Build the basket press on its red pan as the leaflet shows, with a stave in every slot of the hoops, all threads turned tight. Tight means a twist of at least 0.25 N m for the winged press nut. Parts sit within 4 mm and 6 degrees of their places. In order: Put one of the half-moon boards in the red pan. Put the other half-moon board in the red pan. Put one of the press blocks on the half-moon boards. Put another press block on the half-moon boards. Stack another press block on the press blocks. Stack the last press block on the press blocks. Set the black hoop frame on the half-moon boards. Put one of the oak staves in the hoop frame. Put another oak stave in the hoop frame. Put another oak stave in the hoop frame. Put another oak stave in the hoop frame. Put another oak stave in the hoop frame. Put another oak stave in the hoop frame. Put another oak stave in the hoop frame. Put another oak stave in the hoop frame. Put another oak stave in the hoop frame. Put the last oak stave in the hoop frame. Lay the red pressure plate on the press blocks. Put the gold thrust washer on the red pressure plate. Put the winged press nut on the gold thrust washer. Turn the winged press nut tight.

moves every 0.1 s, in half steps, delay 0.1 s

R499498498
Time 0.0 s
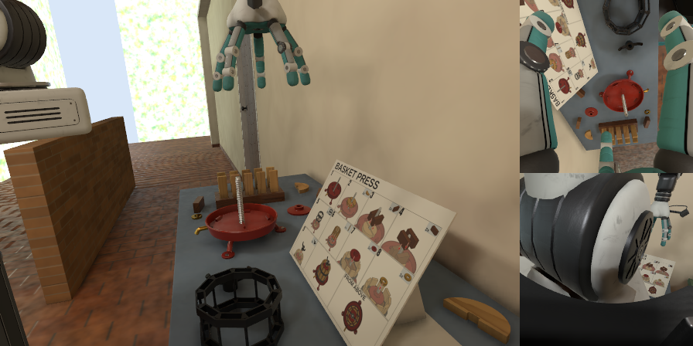C515 R502495405500600500442500582158t500410647i585472647m553573647r447573647l415472647e414381399

R498504499
R498514499e500516500
R498530499e498534499
R499542498e500544500
R499550498e504544501
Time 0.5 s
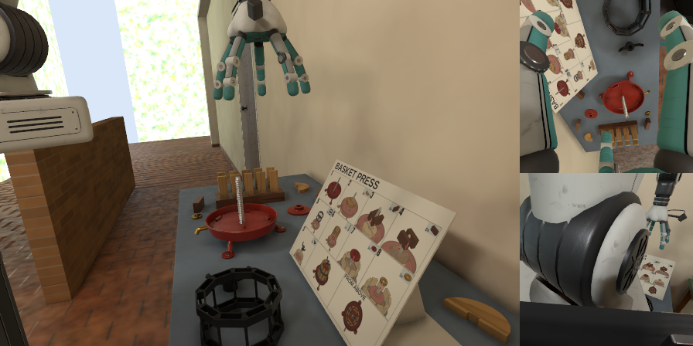C515 R502502405500600500442500582158t500410647i585472647m553573647r447573647l415472647e414387399

R499548498e504542501
R498542499e502540501
R498538499e500540500
R498538499e500540500
R499536498e498540499
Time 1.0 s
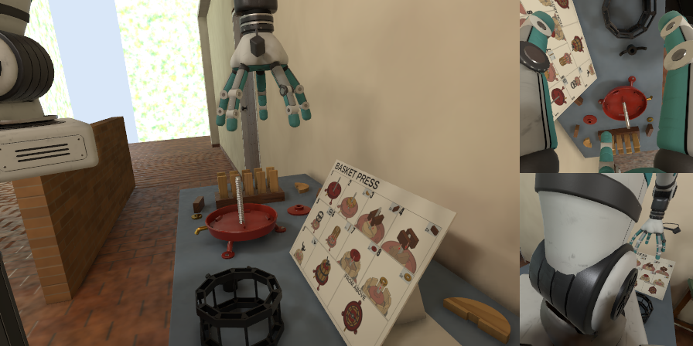C515 R502515405500600500442500582158t500410647i585472647m553573647r447573647l415472647e415398399

R499536498e498540499
R499534498e498540499
R500526500e494538500
hold
hold
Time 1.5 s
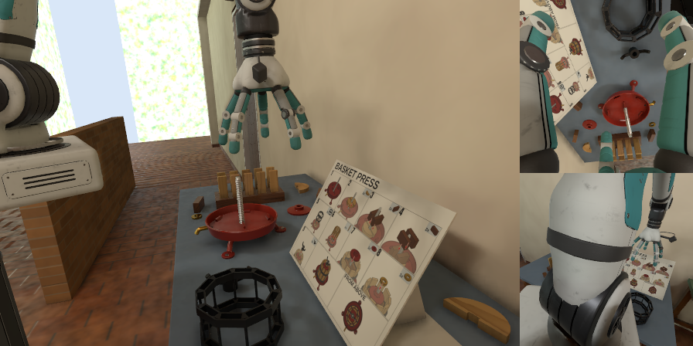C515 R502522405500600500442500582158t500410647i585472647m553573647r447573647l415472647e414408399

hold
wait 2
Rt500502499i500500499m500500499r500500499l500500499
Rt500507502r505492503l509503503
Rt500509503i500500499r507491504l515505505
Rt500511503i498501500m499498500r507490503l515505504
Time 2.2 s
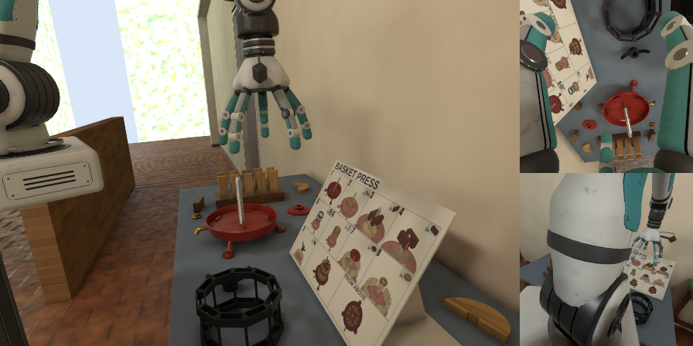C515 R502522405500600500442500582156t500416648i585472646m553572646r450568648l421474649e414408399

Ri497501500m498497500l515505503
Ri496501500r503496500l515505502
Rt500505500i496501500m498497500r503495500l515505501
Rt500505500i495502500m497496500r504495500l515505501
Rt500506500i495502500m497496500r504495500l515505500
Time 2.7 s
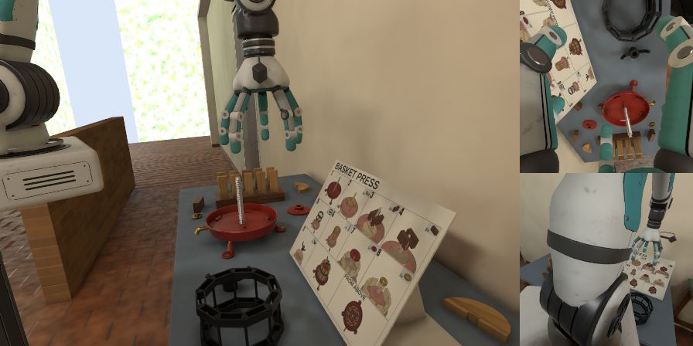C515 R502522405500600500442500582139t500425650i580474646m550569646r457560650l441481652e414408399

Rt500506500r504495500l515505499
Rt500507499m499498500r503495499l515505498
Rt500506499r503496499l514505498
Rt500506499r503496499l512504498
Rt500507499r503496499l510503499
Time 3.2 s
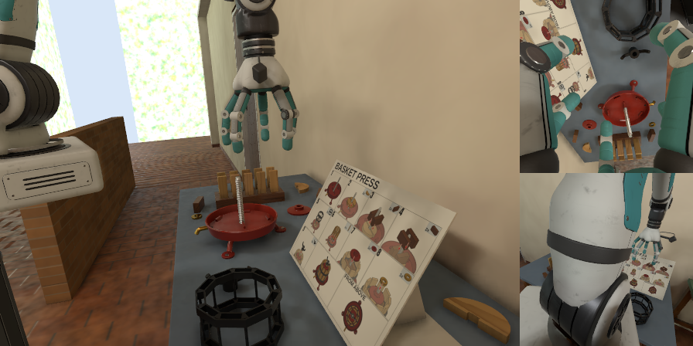C515 R502522405500600500442500582123t500435649i576475646m547564646r462552649l462488650e414408399

R497498497t500508498r503496499l510503499
Rt500507498r503496498l510503498
Rr503496499l510503498
Rl510503497
Rr502498499
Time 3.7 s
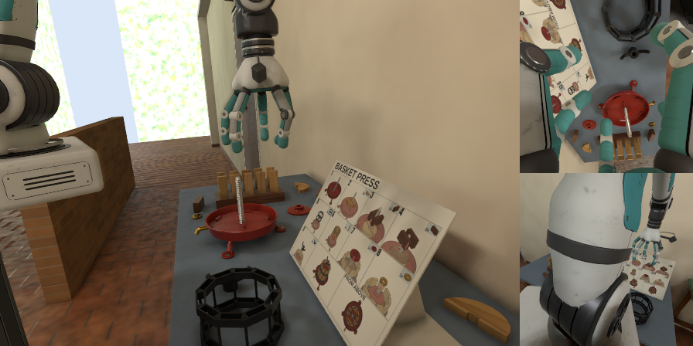C515 R501522405500600500442500582112t500445647i576475646m547564646r466546647l476492648e414408399

Rl505502499
B502500497
B509500489
B520501478
B530501467
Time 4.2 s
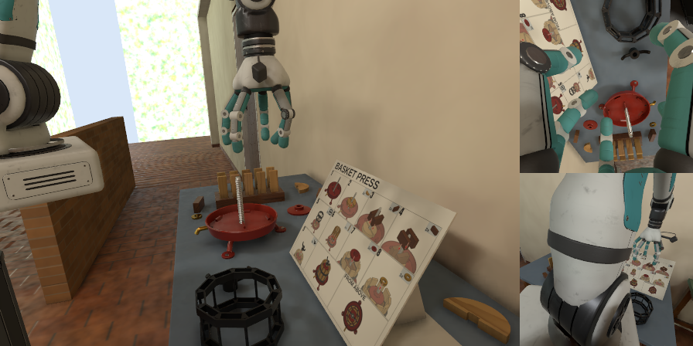C515 R503521403500600500444500583111t500445647i576476646m547564646r468545646l482494647e418407400

B537501458
B543501451
B546501447
B548500445
B547500446
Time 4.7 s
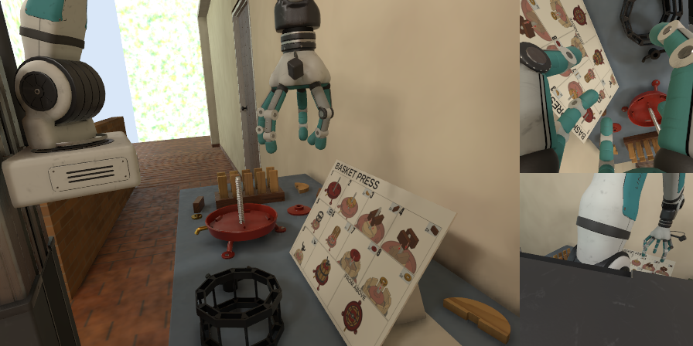C515 R523522394500600500460500591111t500445647i576476646m547564646r468545646l483494647e439408405

B544501450
B538501456
B531501464
B522501474
B513500485
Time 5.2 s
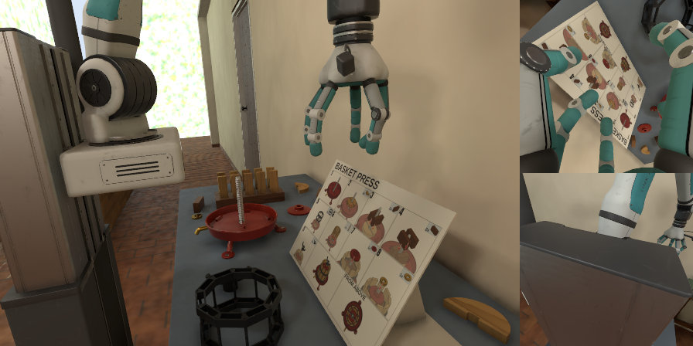C515 R541522380500600500476500597111t500445647i576476646m547564646r468545646l483494647e456407407

hold
hold
hold
hold
hold
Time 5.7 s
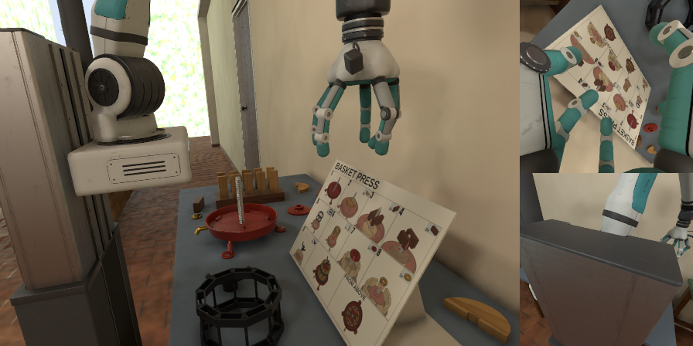C515 R541522379500600500477500597111t500445647i576476646m547564646r468545646l483494647e458408407

hold
hold
hold
E507501
E529506
E557511
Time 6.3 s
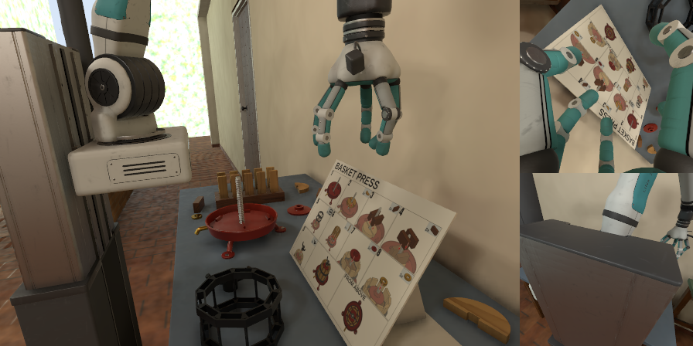C515 R541522379500600500477500597111t500445647i576476646m547564646r468545646l483494647e458408407

E575515
E573514
E549510
hold
hold
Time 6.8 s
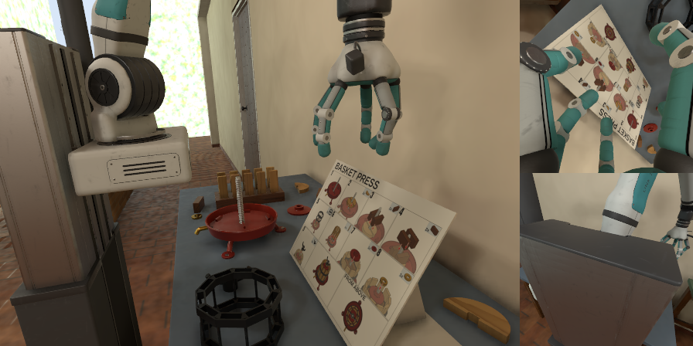C515 R541522379500600500477500597111t500445647i576476646m547564646r468545646l483494647e458408407

hold
hold
hold
hold
R518490512500496500500
R539484528500490500500
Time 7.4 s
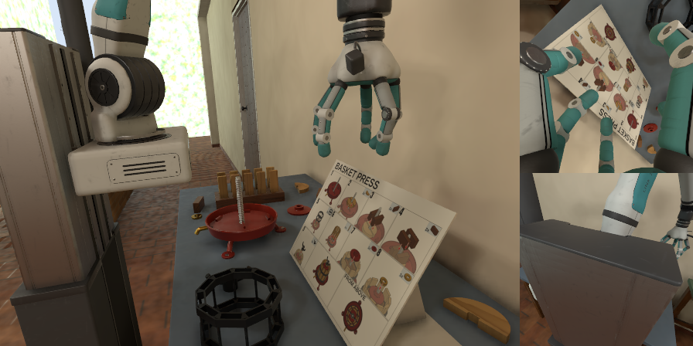C515 R544520381500600500475500597111t500445647i576475646m547564646r468545646l483494647e459408407

R566500543500482500500
R587522550500478500500
R600536545500476500500
R605540533500474500500
R604544521500474498500
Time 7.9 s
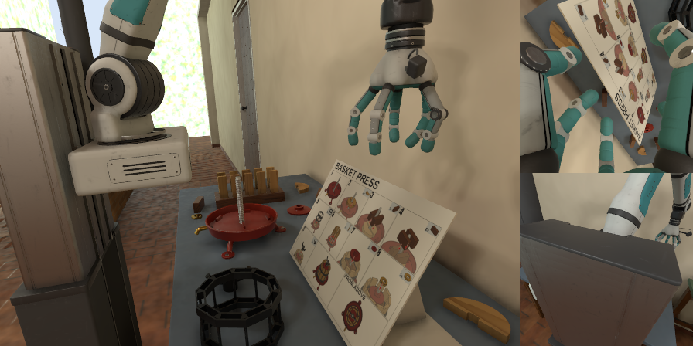C515 R567527392499600499456500590111t500445647i576476646m547564646r468545646l483494647e479416407

R603552508500474498500
R595564498500476498500
R587576490500480498500
R574588483500482498500
R560596480500484498500
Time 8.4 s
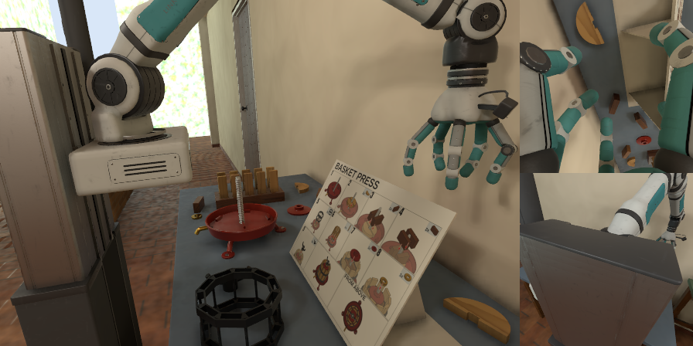C515 R593546392498600500438499579111t500445647i576476646m547564646r468545646l483494647e503438404

R548604481500488498500
R539610483501492496500
R528614484501494496500
R521614489499494498500
R514614491
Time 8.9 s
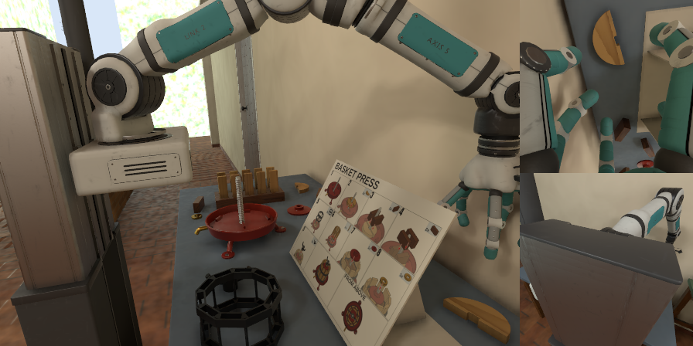C515 R604580388498600500431499573111t500445647i576476646m547564646r468545646l483494647e517463401

R508608494
R501586494500500498500
R499560498
R499528498
R498506500
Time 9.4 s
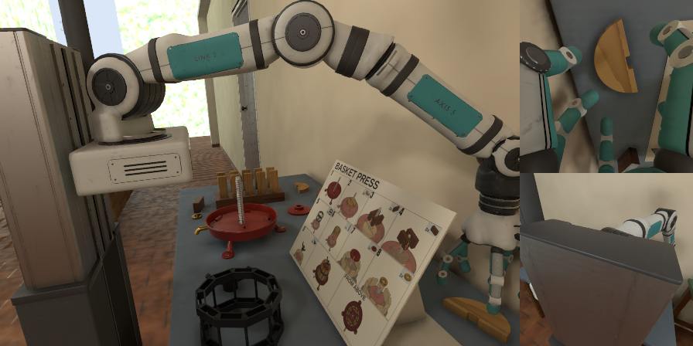C515 R605598387499600500431499573111t500445647i576476646m547564646r468545646l483494647e521479400

hold
hold
R506516501
R512532501500498500500
R508544502
